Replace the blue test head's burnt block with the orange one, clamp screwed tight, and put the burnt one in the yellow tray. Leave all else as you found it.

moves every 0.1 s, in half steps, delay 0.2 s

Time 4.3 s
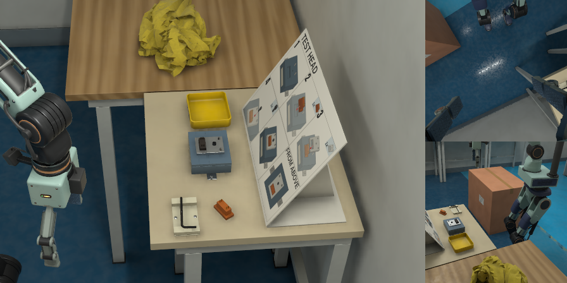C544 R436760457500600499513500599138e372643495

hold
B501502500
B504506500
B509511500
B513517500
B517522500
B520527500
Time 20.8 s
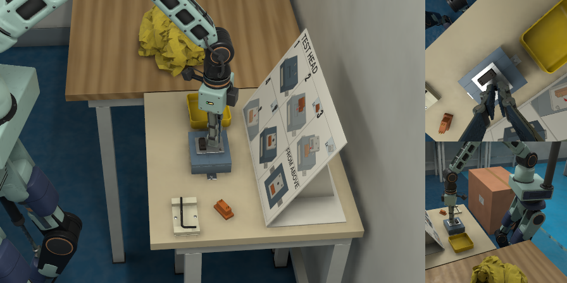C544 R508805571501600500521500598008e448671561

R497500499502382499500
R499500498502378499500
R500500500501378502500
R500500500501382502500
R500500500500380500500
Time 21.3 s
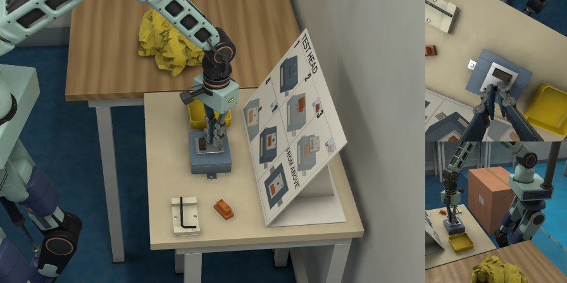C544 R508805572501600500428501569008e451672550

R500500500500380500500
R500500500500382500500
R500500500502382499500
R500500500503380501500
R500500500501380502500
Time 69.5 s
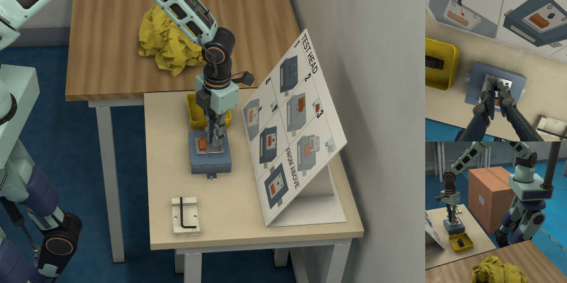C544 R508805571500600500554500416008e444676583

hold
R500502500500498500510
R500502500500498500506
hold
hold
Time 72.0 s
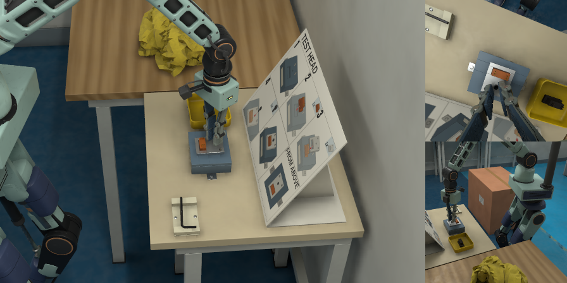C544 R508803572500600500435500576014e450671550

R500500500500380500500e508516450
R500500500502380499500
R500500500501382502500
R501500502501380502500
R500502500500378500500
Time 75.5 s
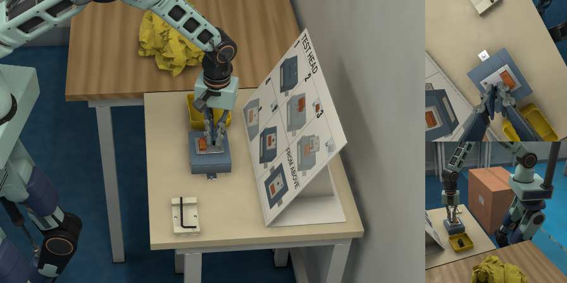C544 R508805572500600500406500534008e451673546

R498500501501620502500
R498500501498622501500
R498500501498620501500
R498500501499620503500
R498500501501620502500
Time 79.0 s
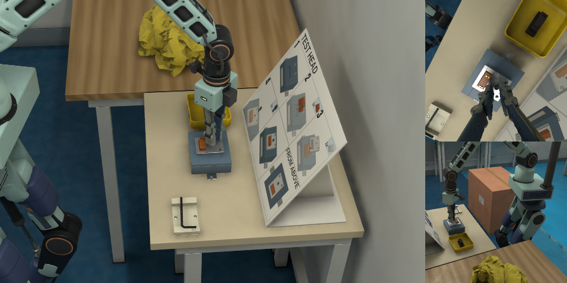C544 R508803572500600500550500587014e447670564

R500500500500382500500
R500500500500384500500
R500500500501384502500
R498500501501378502500
R500500500500378500500
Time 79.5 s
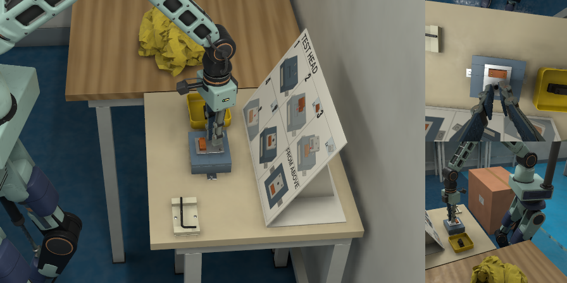C544 R508803572500600500444501583014e449670553

R500502500502382499500
R500500500501380502500
R500500500500380500500
R501500502500380500500
R500502500500382500500
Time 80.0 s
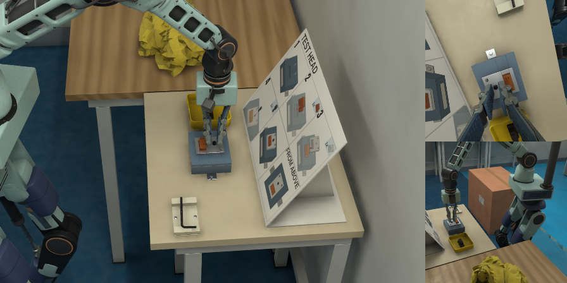C544 R508803572500600500401500485014e451673541

R500502500501382502500
R499502498501378502500
R500502500502380499500
R500506500502380499500
R500510500500380500500
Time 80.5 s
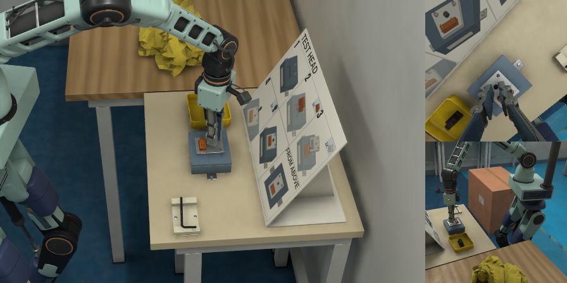C544 R508803572500600500470500405014e453678531

R503510501500406500500
R500504500500454500500
hold
hold
hold
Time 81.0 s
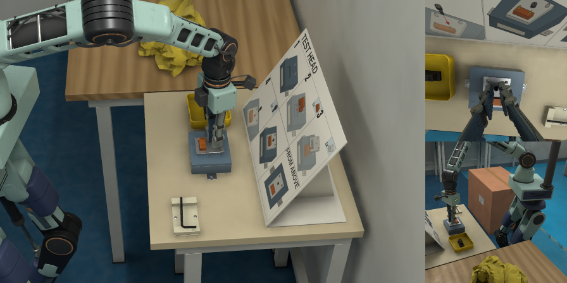C544 R508805572500600500545500411014e455684524

R500500500500502500486
hold
hold
hold
hold
hold
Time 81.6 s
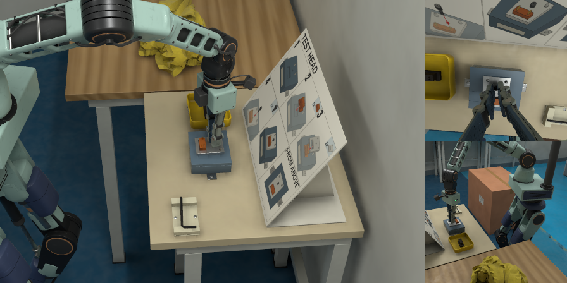C544 R508805572500600500544500410008e455684524

R500500500500526500500
R500500500500574500500
R500500500500606500500
R500500500500618500500e496480530
R500500500500620500500
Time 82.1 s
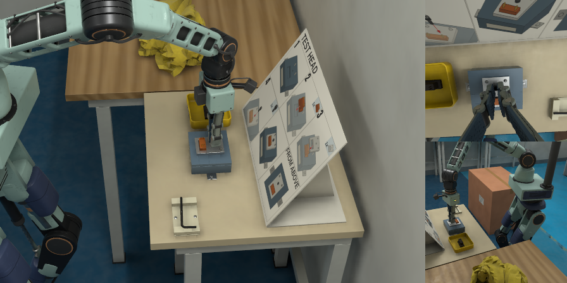C544 R508805572500600500520500402008e455682526

R500500500498620501500
R500500500498618501500
R500500500498620501500
R500500500498622501500
R498500501498620501500
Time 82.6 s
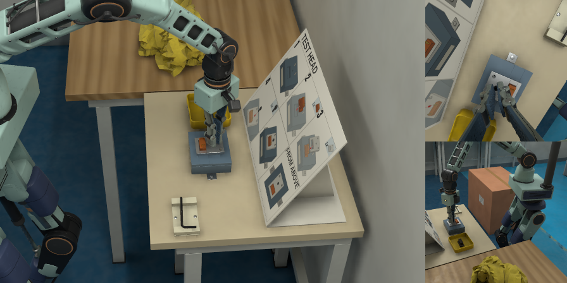C544 R508805572500600500429500430008e453677535

R498500501498620501500
R498500501498620501500
R498500501498618501500
R498500501498618501500
R498500501498620501500
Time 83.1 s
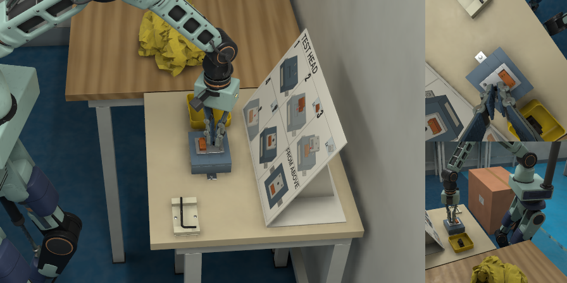C544 R508805572500600501411500545008e451673546

R498500501498622501500
R498500501498618501500
R498500501500618500500
R498500501500620500500
R498500501498622501500
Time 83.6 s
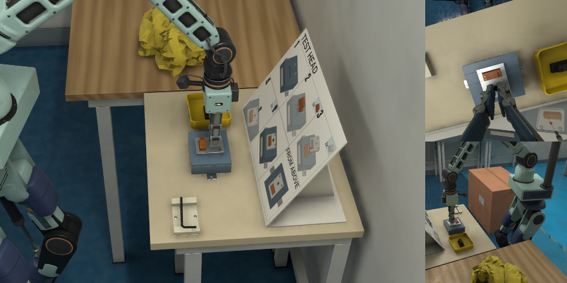C544 R508805571500600500501500600008e449671558

R498500501498620501500
R498500501498620501500
R498500501500622500500
R498500501500622500500
R498500501501618502500
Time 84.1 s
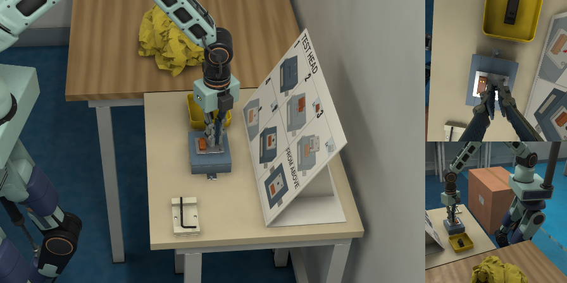C544 R508805571500600500590500543008e447672569

R500502500499618503500
R500502500499620503500
R500502500498618501500
R500502500498594501500
R500500500498542501500
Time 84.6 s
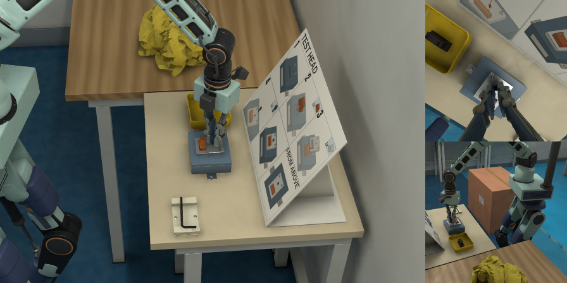C544 R508805571500600501577501437008e445675580

hold
hold
R500500500500500500510
R500500500500500500506
hold
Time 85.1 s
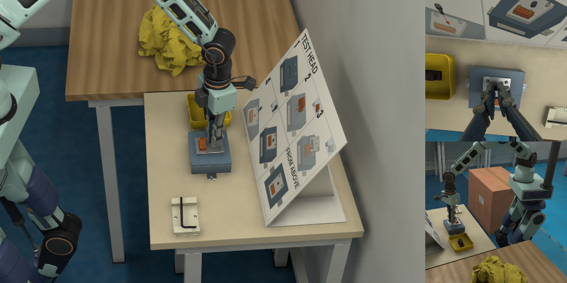C544 R508805571500600500545500410008e444677585

hold
R500500500500492500500
R500494500500450500500
R500488500499406498500
R500490500501386497500
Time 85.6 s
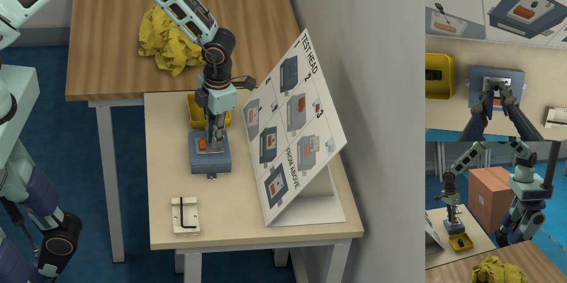C544 R508805571500600500546500411014e444677585

R500496500500378500500
R502500499500380500500
R500500500500382500500
R498498501500382500500
R500498500502382499500
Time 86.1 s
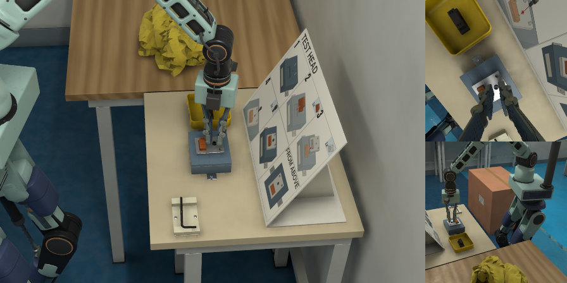C544 R508804571500600500598500482014e445672575

R500500500501380502500
R499500498500382500500
R500500500500380500500
R500500500500382500500
R500500500501382502500
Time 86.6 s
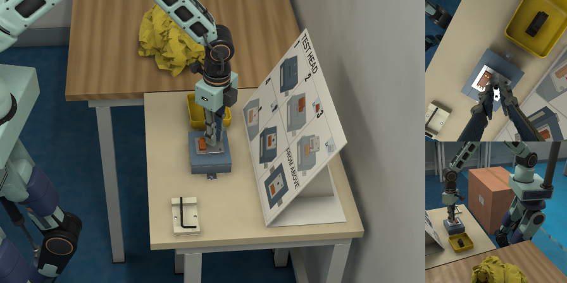C544 R508803571500600500549500587014e447670564

R500500500501382502500
R500500500502380499500
R500502500502378499500
R500502500500382500500
R500500500500380500500
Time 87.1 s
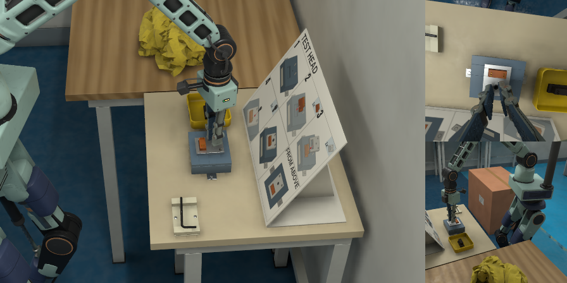C544 R508803572500600500444500583014e449670552

R500500500500380500500
R500500500500380500500
R500500500500382500500
R500500500500380500500
R500500500501380502500
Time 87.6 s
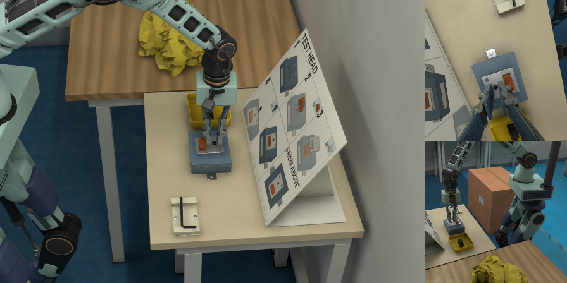C544 R508803572500600500401500486014e452673541

R500502500501378502500
R502504499500382500500
R500506500500382500500
R499508503502378499500
R500508500503388501500e508534459
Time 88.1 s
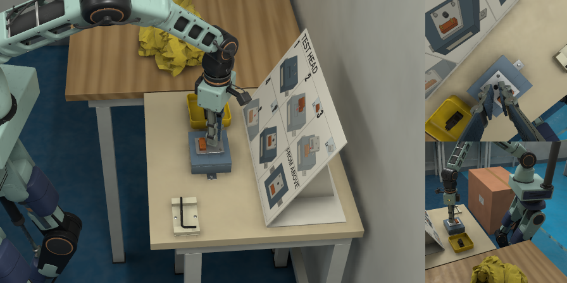C544 R508804572500600500469500405014e454678531

R500506500500430500500
R502502499500474500500
hold
hold
R500500500500502500486
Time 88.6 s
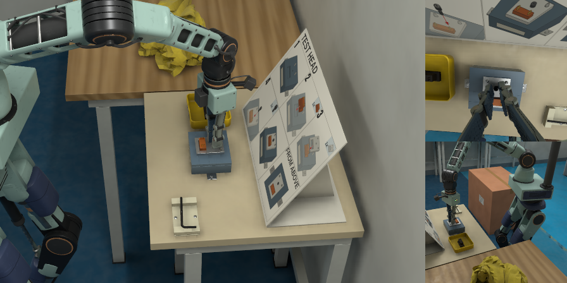C544 R508805572500600500544500410014e455684524

hold
R500500500500500500500
hold
hold
hold
